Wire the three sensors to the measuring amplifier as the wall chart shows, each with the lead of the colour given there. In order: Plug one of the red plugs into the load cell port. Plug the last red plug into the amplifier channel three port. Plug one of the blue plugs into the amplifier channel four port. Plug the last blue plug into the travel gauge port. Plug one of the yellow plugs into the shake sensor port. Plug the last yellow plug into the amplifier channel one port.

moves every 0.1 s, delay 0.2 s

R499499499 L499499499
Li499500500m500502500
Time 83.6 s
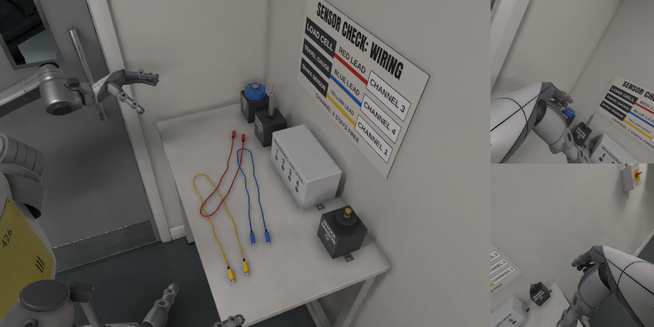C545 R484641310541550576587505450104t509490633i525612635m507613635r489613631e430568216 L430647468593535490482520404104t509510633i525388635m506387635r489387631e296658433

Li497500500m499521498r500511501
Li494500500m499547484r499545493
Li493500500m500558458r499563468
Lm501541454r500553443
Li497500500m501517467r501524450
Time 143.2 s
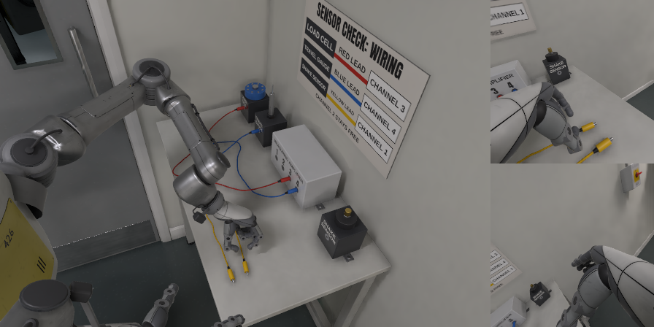C545 R484641310541550576587505450104t509490633i525612635m507613635r489613631e430568216 L499710378507593463402499480011t516469623i518430623m507453580r489457571e434636466

L500513492500500499500
L500519489
L500520489
L501517490
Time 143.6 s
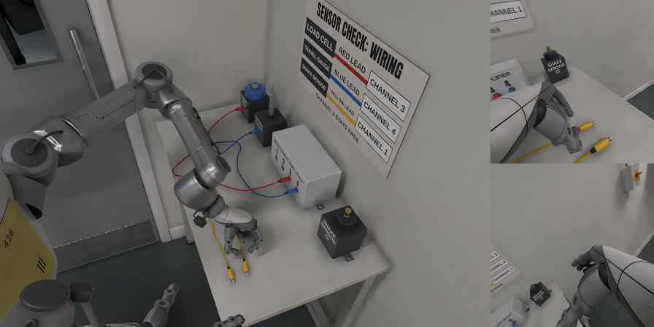C545 R484641310541550576587505450104t509490633i525612635m507613635r489613631e430568216 L500713376507593463402500480011t516469623i518430623m507453580r489457571e436639465

L500512494
L499508498
L499503499
hold
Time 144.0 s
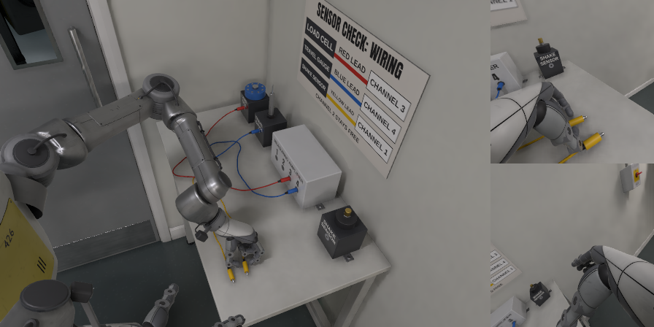C545 R484641310541550576587505450104t509490633i525612635m507613635r489613631e430568216 L500721372508593463402500480011t516469623i518430623m507453580r489457571e439646462

L499500499t500498500i500501500
Lt501495500i500504500
hold
Lt501495500i500505500
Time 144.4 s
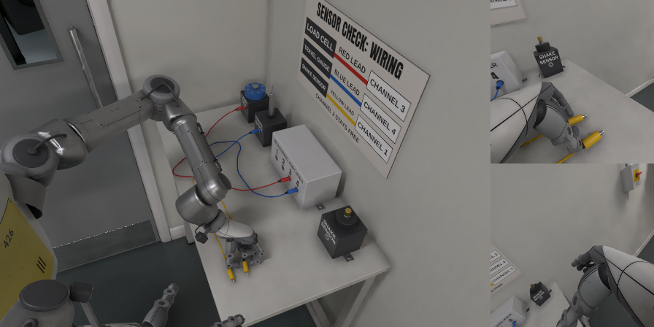C545 R484641310541550576587505450104t509490633i525612635m507613635r489613631e430568216 L500722372508593463402500480010t517468622i518430623m507453580r489457571e439647462

Lt501495500i501505500
Lt501495500i501505500
Lt500498500i500502500
Lt500497499i500503499
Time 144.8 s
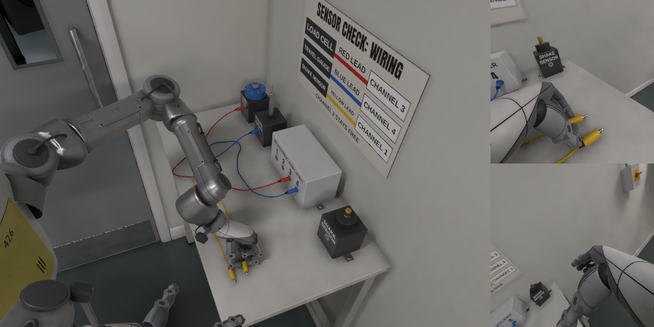C545 R484641310541550576587505450104t509490633i525612635m507613635r489613631e430568216 L500722372508593463402500480002t518462622i519435624m507453580r489457571e439647462

Lt501493497i501507496m500500497r500500497
Lt501490496i502509495
Lt501491497m500500496r500500497
Lt501491497m500500497r500500497
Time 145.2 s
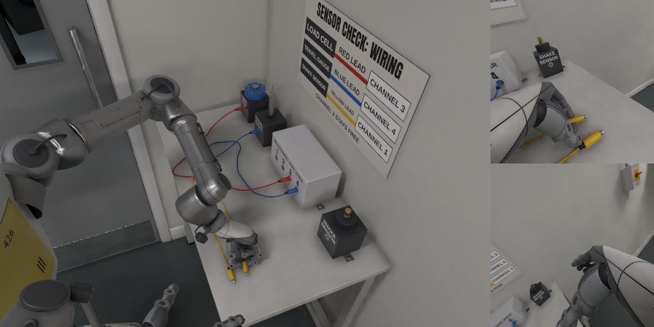C545 R484641310541550576587505450104t509490633i525612635m507613635r489613631e430568216 L500722372508593463402500480000t518461622i519436624m507453579r489457571e439647462

L499494500t501491497i501509497m500500497r500500497
L499489500500499500500t501491497m500500497r500500497
L499485499499495500500t501491497i501509496m500500497r500499497
L500483500499491500500e505494497
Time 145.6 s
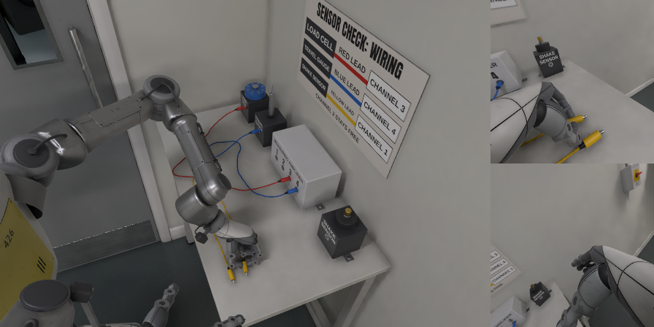C545 R484641310541550576587505450104t509490633i525612635m507613635r489613631e430568216 L500721372508593463402500480000t518460622i519437623m507453574r489457566e439646462

L502481500498486501500t501491497m500500497r500499497e508495495
L504481500498483502500
L507483500498482502500t501491497m500499497r500499498
L510485501498482501500
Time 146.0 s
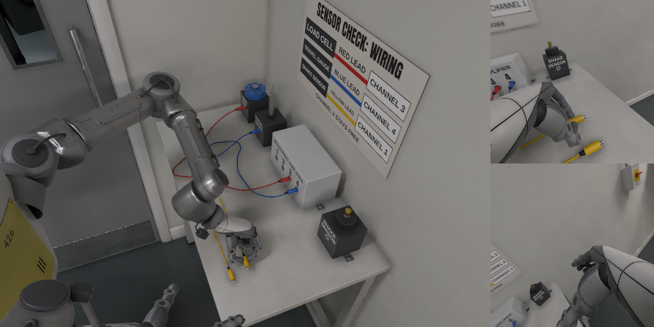C545 R484641310541550576587505450104t509490633i525612635m507613635r489613631e430568216 L501714372512592462406499467000t518460622i519437623m507453571r489456563e440644461

L513488502498482501500
L515490502498482501500t501491497m500499499r500499499
L516493503498481501500
L517494503498481501500
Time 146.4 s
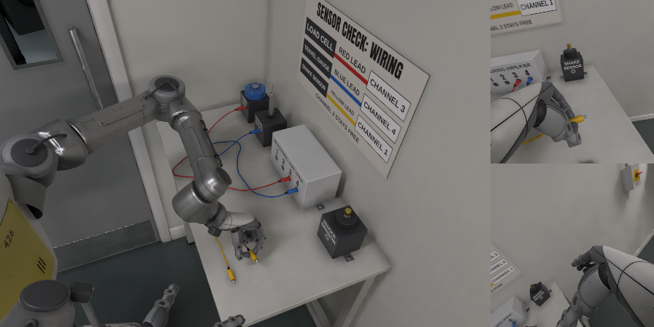C545 R484641310541550576587505450104t509490633i525612635m507613635r489613631e430568216 L505708373520591463418495443000t518460622i519437623m507452568r489455561e445645457

L517496503498482502500
L517497503498482502500
L518497503498482501500
L517497502498482501500
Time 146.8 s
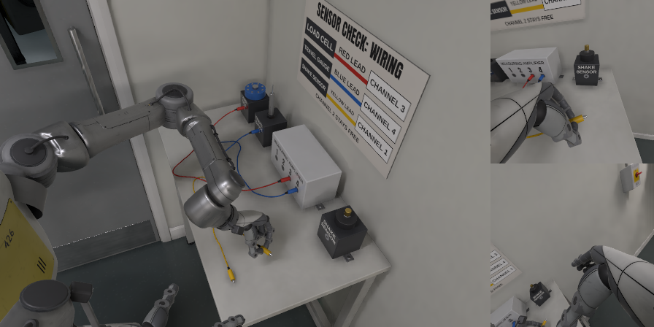C545 R484641310541550576587505450104t509490633i525612635m507613635r489613631e430568216 L513706375527590466437491423000t518460622i519437623m507451568r489454560e452647452

L517497502498482501500
L518497502498481501500
L518498503498481501500
L517499503498482501500
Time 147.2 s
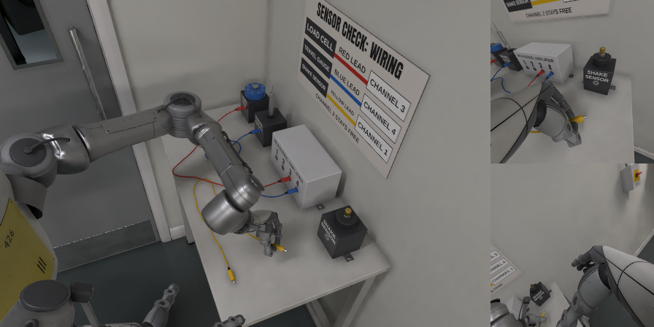C545 R484641310541550576587505450104t509490633i525612635m507613635r489613631e430568216 L522705376534590472460486409000t518460622i519437623m507451568r489454560e458649445

L517500503498482501500e514498481
L517501503498482500500e514492482
L517502504498482500500e513496481
L517504504498482501500e512499480
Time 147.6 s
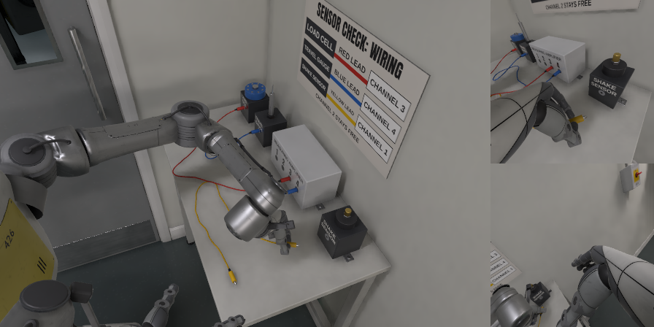C545 R484641310541550576587505450104t509490633i525612635m507613635r489613631e430568216 L530705378539590478487482402000t518460622i519437623m507451568r489454560e463650437

L516506504497482501500e513497478
L515507504497482501500
L512508504498484501500
L509507503499487501500
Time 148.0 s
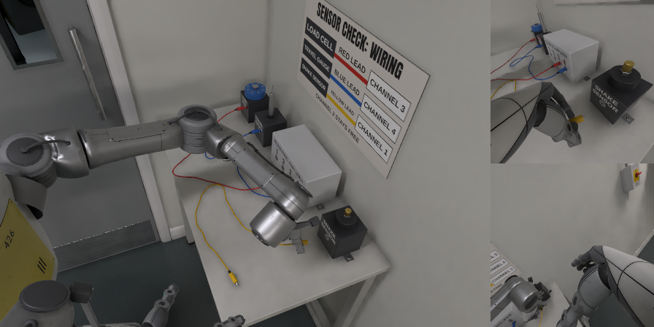C545 R484641310541550576587505450104t509490633i525612635m507613635r489613631e429568216 L538707380543589486514479403000t518460622i519437623m507451568r489454560e469648428

L505505502499491500500
L503503501499495500500
hold
L499500500500499499500t501491496
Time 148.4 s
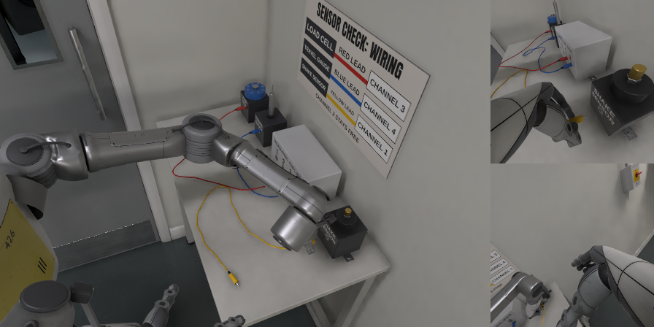C545 R484641310541550576587505450104t509490633i525612635m507613635r489613631e429568216 L543710382543590493533477409000t518460622i519437623m507451568r489454560e471650422

Lt501491496
Lt501491497
L500498501t501489496i502511495
L502498502500500501500t502482493i504517491m500501501r500500501
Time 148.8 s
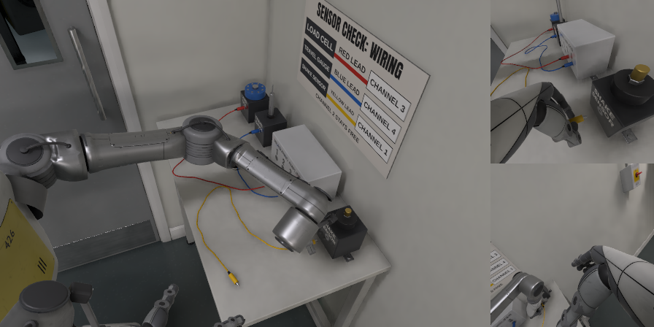C545 R484641310541550576587505450104t509490633i525612635m507613635r489613631e429568216 L543711382544590494535476410000t518460622i519437623m507451568r489454560e472650421

L505498502t502479491i504519489
L509499503500499501500t502478490i504520488
L512499505t502479490m500499500r500500499
L511499505499499500500t502479490
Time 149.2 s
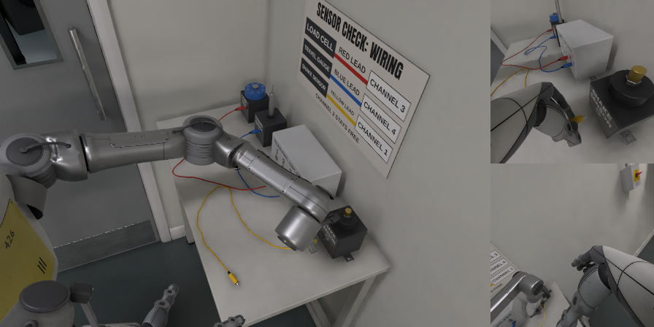C545 R484641310541550576587505450104t509490633i525612635m507613635r489613631e429568216 L544711382543590493536477410000t518459622i519438623m507452568r489454561e472650421

L508498504t502479491i503521488
L505498503t502479491
L503498502t501484493i502516491m500500499r500499500
L502499501t501486494i501515492
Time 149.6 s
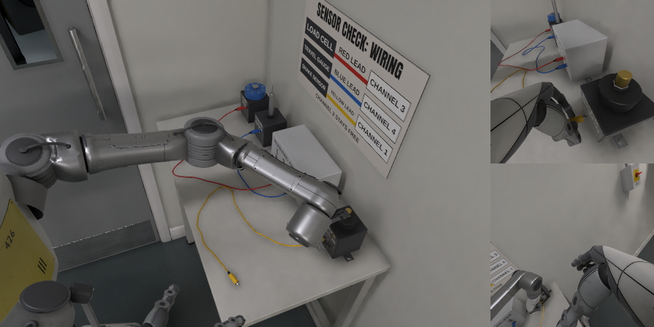C545 R484641310541550576587505450104t509490633i525612635m507613635r489613631e429568216 L549711384542591493537476410000t518459622i520438623m507451568r489454560e473649418

L502499501t501485493i502516491
Lt502482492i504518490
L502499501t502480491i504519489
L503499502t502479490i504520488
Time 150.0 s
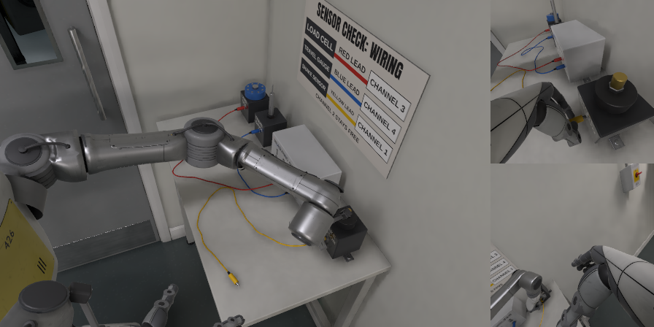C545 R484641310541550576587505450104t509490633i525612635m507613635r489613631e429568216 L551711384542590493537476410000t518459622i519438623m507451567r489453560e473649418

L504499503t502479490
L505500503t502479490
L507500504t502479491
L507500504t502479491
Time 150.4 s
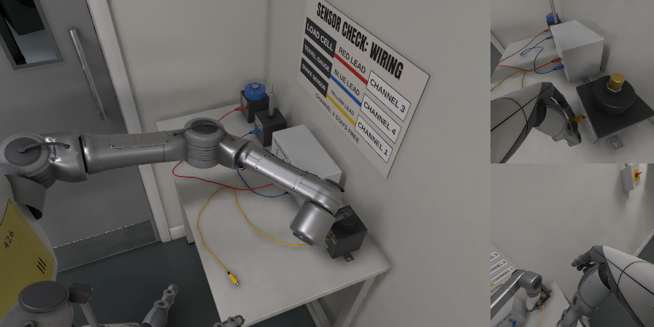C545 R484641310541549576587505450104t509490633i525612635m507613635r489613631e429568216 L551711385542590493537476410000t518459622i519438623m507451567r489453560e474649417

L506500503t502479491
Lt502479491
L505500503t502479490
L505500503t502479490
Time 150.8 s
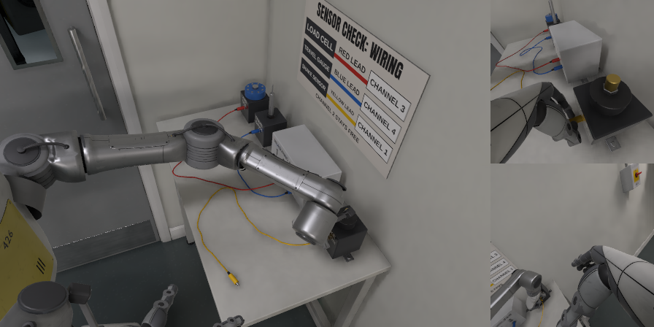C545 R483641310541549576587505450104t509490633i525612635m507613635r489613631e429568216 L553711385542590493537476410000t518459622i520438623m507451567r489453560e474649416

Lt502479490
Lt502479491
L502500502t502479491
L500500501t502479491
L498500500t502479490
L496500500t502479490
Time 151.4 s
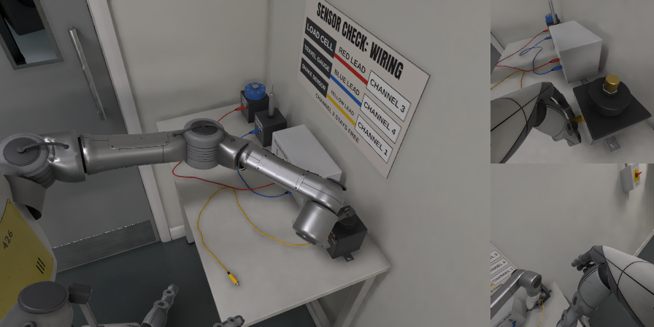C545 R484641310541549576587505450104t509490633i525612635m507613635r489613631e430568216 L553711385543590493537476410000t518459622i520438623m507451567r489453560e474649416

Lt502479490
Lt502481492i503518490
Lt502480491i503519489
Lt502479490i503520488
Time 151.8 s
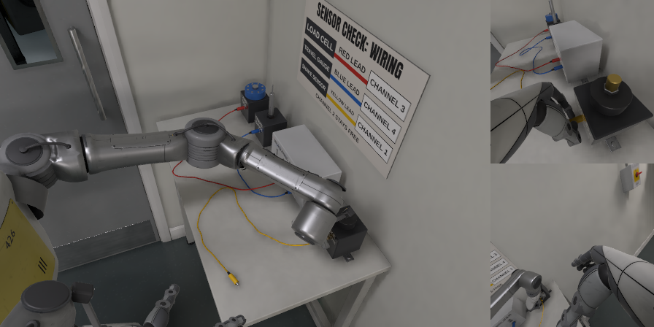C545 R484641310541550576587505450104t509490633i525612635m507613635r489613631e430568216 L552711385543590493537476410000t518459622i520438623m507451567r489453560e474649417

Lt502484493i503515492
Lt500494498i500506498
Lt500501500i499500500
Li500499500
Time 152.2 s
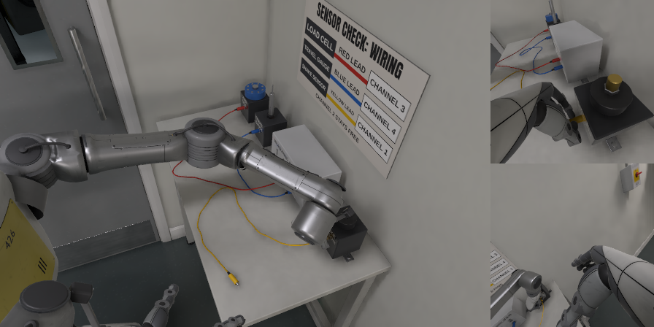C545 R484641310541550576587505450104t509490633i525612635m507613635r489613631e429568216 L552711385543590493537476410000t518459622i520438623m507451567r489453560e474649417

Lt500500499i500499499
Lt500500499
Lt499503500i499498500
Lt499507500i499494500m500501504r500502503
Lt499508500i499492500m500502507r500503507
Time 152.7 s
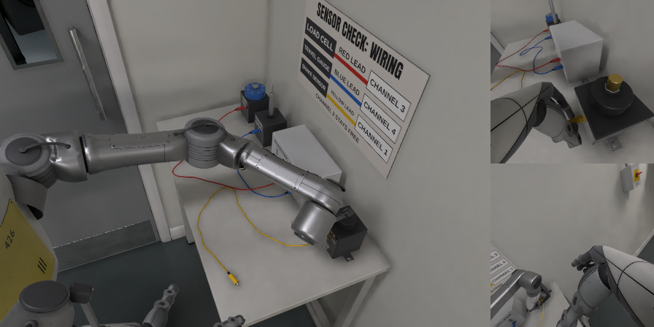C545 R484641310541550576587505450104t509490633i525612635m507613635r489613631e429568216 L552711385542590493537476410002t518461622i519436623m507451567r489453560e474649417

Lt499504500i499496500m500502508r500503507
L498498500m500501508r500501507
L495495498501500499500
L492490497502499497500i500501500m500500504r500500503
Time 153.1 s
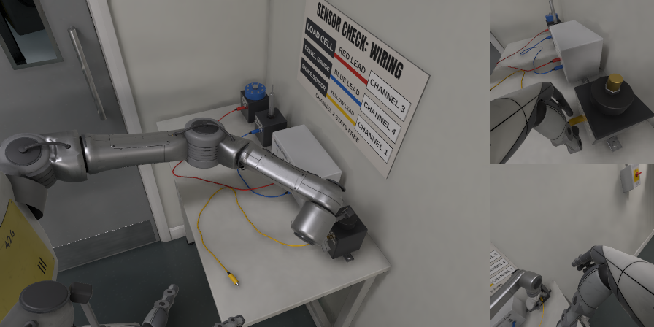C545 R484641310541550576587505450104t509490633i525612635m507613635r489613631e429568216 L552711385542590493537476410011t517469622i518429623m507453574r489456566e474649417

L486483495502498495500
L481478493503499493500e498484510
L476476492503502494500r500500501e497478513
L472478492503505495500e497475512
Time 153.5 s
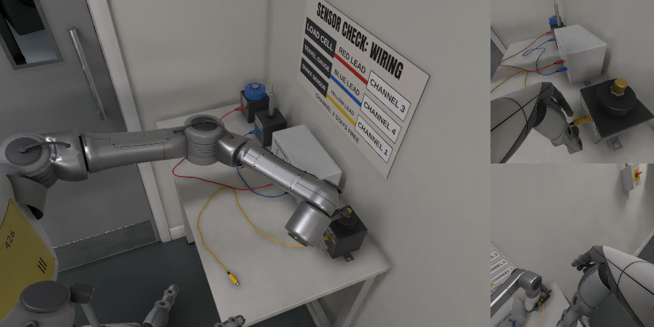C545 R484641310541550576587505450104t509490633i525612635m507613635r489613631e429568216 L549707384546588496537476410010t517468622i518430623m507454580r489456571e473647419

L469484493504511498500e494479516
L469489493504516501500
L469493493504518502500
L469494493504519502500
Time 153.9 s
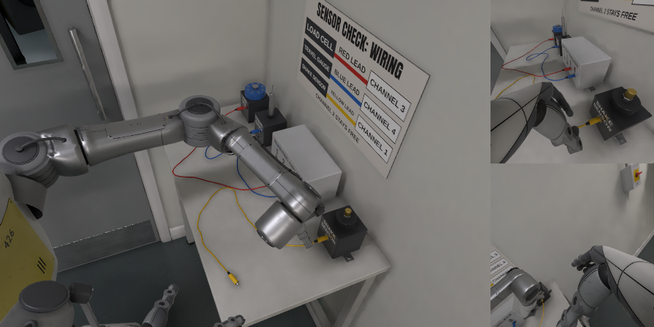C545 R484641310541549576587505450104t509490633i525612635m507613635r489613631e430568216 L538698380553584496527478406010t517468622i518430623m507454580r489456571e471637426

L469495493504519502500
L468496493504518502500
L468497493504518502500
L468498494504519502500
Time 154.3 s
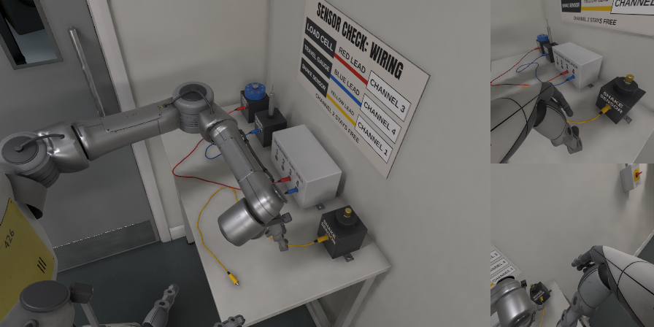C545 R484641310541550576587505450104t509490633i525612635m507613635r489613631e430568216 L525696377550586487501485401010t517468622i518430623m507454580r489456571e467633434

L469499493504519502500
L469500493504518501500
L469502493504518501500
L469503493504518502500
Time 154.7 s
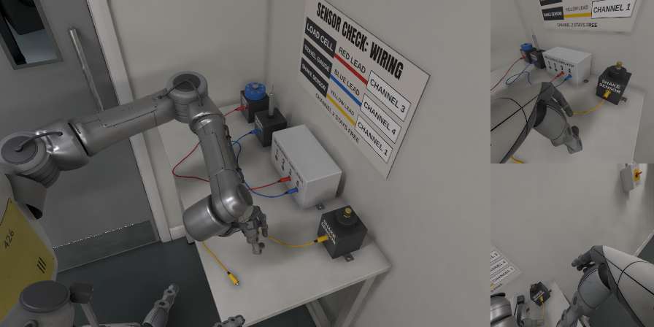C545 R484641310541550576587505450104t509490633i525612635m507613635r489613631e430568216 L511695374543588479473490404010t517468622i518430623m507454580r489456571e463629439

L469504493504518502500
L470506494504518501500
L474512494504519501500
L479517495503518502500
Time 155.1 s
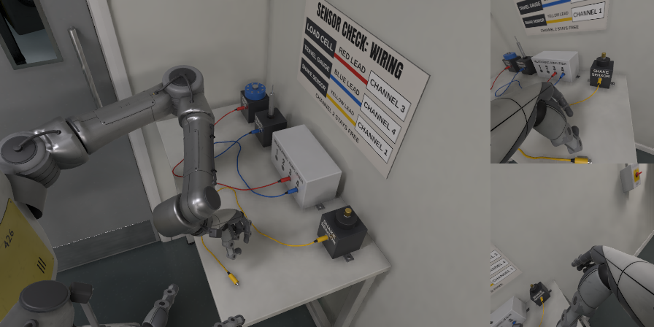C545 R484641310541550576587505450104t509490633i525612635m507613635r489613631e430568216 L497697371535590474449496414010t517468622i518430623m507454580r489456571e461628443

L486520496503516502500
L493521498503514501500
L497516499502510500500
L499509500501506500500
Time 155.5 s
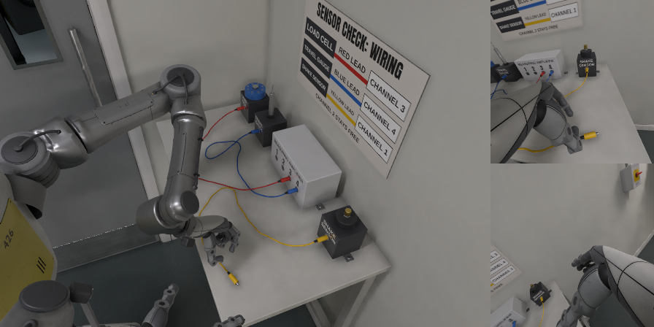C545 R484641310541550576587505450104t509490633i525612635m507613635r489613631e430568216 L488704369526592471428499431010t517468622i518430623m507454580r489456571e458629445

hold
L499500500
hold
hold
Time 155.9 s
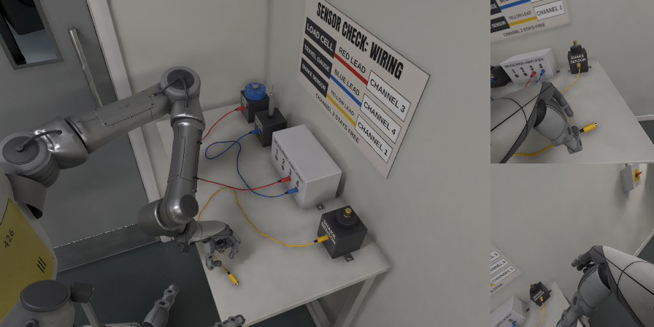C545 R484641310541550576587505450104t509490633i525612635m507613635r489613631e430568216 L488709368523593471421500439010t517468622i518430623m507454580r489456571e457631447

L501504498
L502509495
L504515492
L506519490
L506520489
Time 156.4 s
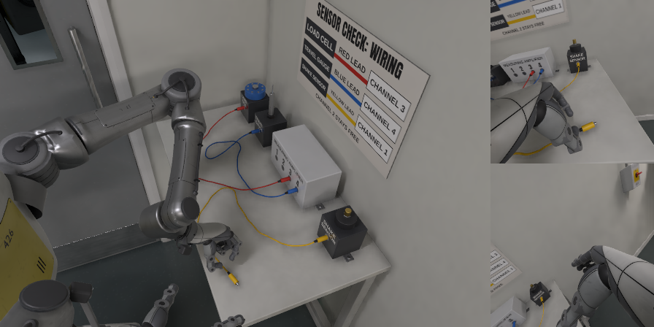C545 R484641310541550576587505450104t509490633i525612635m507613635r489613631e430568216 L488711367523593471421500438010t517468622i518430623m507454580r489456571e458633446

L506518491
L503514495
L500509498
L499504500499500500500
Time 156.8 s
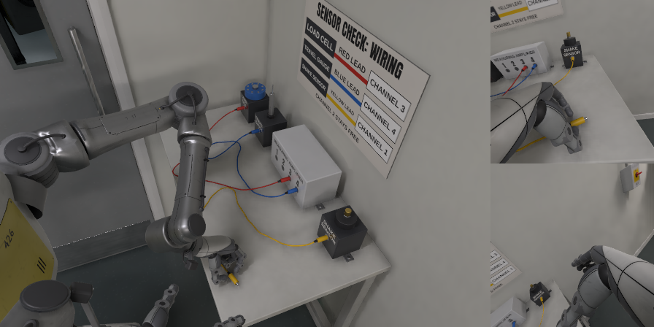C545 R484641310541550576587505450104t509490633i525612635m507613635r489613631e430568216 L491720363523593471421500438010t517468622i518430623m507454580r489456571e462640441

hold
Lt500498500i500501500
Lt500496499i500504499m500499498r500500497
Lt500492498i501507498m500500496
